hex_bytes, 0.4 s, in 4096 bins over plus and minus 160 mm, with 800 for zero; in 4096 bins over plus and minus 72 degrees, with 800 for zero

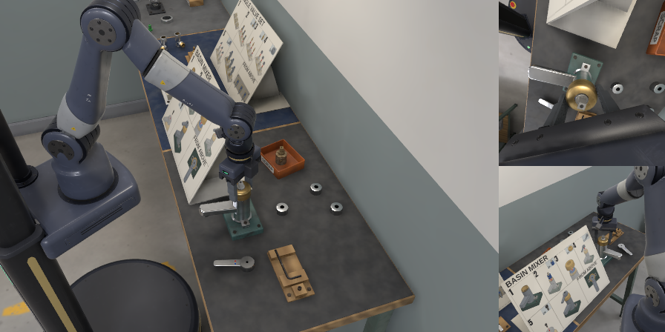R -26 862 813, 0 100 0, 60 0 80, 54. Base. Camera 1870, 0 69 72, 100 1 0

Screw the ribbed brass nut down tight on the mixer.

8018067FE7FB7FD8D76AB800800800
